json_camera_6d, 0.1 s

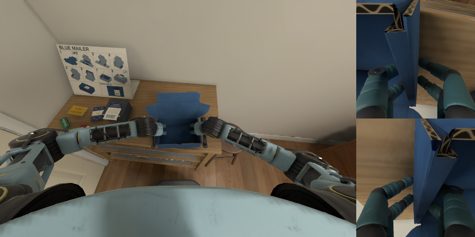R 108 58 670, -12 11 99, -99 4 -13, 7, tips 18 -11 129, 19 12 129, -19 11 129, -19 -10 128. L -109 65 661, 5 14 99, -100 6 5, 6, tips 19 11 128, 19 -11 128, -19 -12 130, -19 10 129. Base. Head 0 58. Camera 1425, 0 -53 -85
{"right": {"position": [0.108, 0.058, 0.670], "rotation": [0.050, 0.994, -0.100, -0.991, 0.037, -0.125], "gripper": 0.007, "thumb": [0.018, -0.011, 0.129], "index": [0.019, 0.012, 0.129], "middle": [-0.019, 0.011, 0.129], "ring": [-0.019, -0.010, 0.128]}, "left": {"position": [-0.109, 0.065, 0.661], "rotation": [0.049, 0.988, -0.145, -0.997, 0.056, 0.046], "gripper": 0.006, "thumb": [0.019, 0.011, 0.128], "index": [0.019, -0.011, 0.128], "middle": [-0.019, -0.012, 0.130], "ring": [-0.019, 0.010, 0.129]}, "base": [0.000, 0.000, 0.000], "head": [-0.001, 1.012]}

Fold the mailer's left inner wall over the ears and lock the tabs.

{"right": {"position": [0.108, 0.059, 0.671], "rotation": [0.049, 0.989, -0.137, -0.991, 0.031, -0.132], "gripper": 0.000, "thumb": [0.018, -0.010, 0.128], "index": [0.019, 0.006, 0.126], "middle": [-0.019, 0.004, 0.127], "ring": [-0.019, -0.005, 0.127]}, "left": {"position": [-0.109, 0.067, 0.657], "rotation": [0.047, 0.988, 0.144, -0.999, 0.049, -0.009], "gripper": 0.000, "thumb": [0.019, 0.010, 0.128], "index": [0.019, -0.005, 0.126], "middle": [-0.019, -0.003, 0.126], "ring": [-0.019, 0.004, 0.126]}, "base": [0.000, 0.000, 0.000], "head": [0.000, 1.012]}
